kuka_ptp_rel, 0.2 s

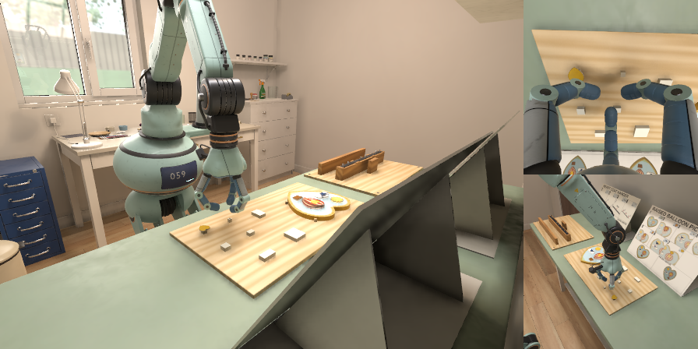R joints 14 36 99 4 38 -78, 481 -122 57, -1 1 -100, 48 88 1, 30, tips 0 -23 133, 20 12 133, -20 12 133. Torso joints 270. Base. Camera 946 -482 335, -66 68 -32, 71 70 1

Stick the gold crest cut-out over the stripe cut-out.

PTP_REL {A1 3.34, A2 0.23, A3 -0.08, A4 0.68, A5 0.01, A6 -3.85}
